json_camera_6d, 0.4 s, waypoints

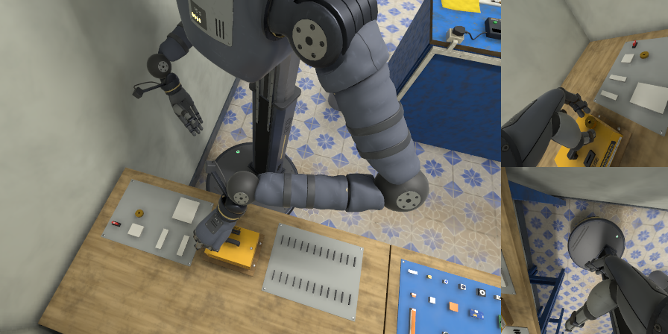R -193 -135 929, 62 79 3, -20 13 97, 96, tips 15 -12 123, 21 106 124, 4 106 125, -13 107 122, -28 104 102. L -101 181 725, 1 43 90, 75 -60 28, 31, tips 15 -24 124, 24 -69 125, 7 -70 125, -10 -40 66, -21 -39 60. Base. Camera 847, -1 -44 -90
{"right": {"position": [-0.193, -0.135, 0.929], "rotation": [-0.760, 0.605, -0.236, -0.200, 0.127, 0.971], "gripper": 0.096, "thumb": [0.015, -0.012, 0.123], "index": [0.021, 0.106, 0.124], "middle": [0.004, 0.106, 0.125], "ring": [-0.013, 0.107, 0.122], "little": [-0.028, 0.104, 0.102]}, "left": {"position": [-0.101, 0.181, 0.725], "rotation": [-0.658, -0.677, 0.331, 0.753, -0.595, 0.280], "gripper": 0.031, "thumb": [0.015, -0.024, 0.124], "index": [0.024, -0.069, 0.125], "middle": [0.007, -0.070, 0.125], "ring": [-0.010, -0.040, 0.066], "little": [-0.021, -0.039, 0.060]}, "base": [0.000, 0.000, 0.000]}

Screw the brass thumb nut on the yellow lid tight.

{"right": {"position": [-0.193, -0.135, 0.929], "rotation": [-0.760, 0.606, -0.236, -0.200, 0.127, 0.971], "gripper": 0.096, "thumb": [0.015, -0.012, 0.123], "index": [0.021, 0.106, 0.124], "middle": [0.004, 0.106, 0.125], "ring": [-0.013, 0.107, 0.122], "little": [-0.028, 0.104, 0.102]}, "left": {"position": [-0.103, 0.184, 0.724], "rotation": [-0.911, -0.367, 0.188, 0.412, -0.823, 0.392], "gripper": 0.032, "thumb": [0.015, -0.024, 0.124], "index": [0.024, -0.070, 0.125], "middle": [0.007, -0.070, 0.125], "ring": [-0.010, -0.040, 0.066], "little": [-0.022, -0.040, 0.059]}, "base": [0.000, 0.000, 0.000]}
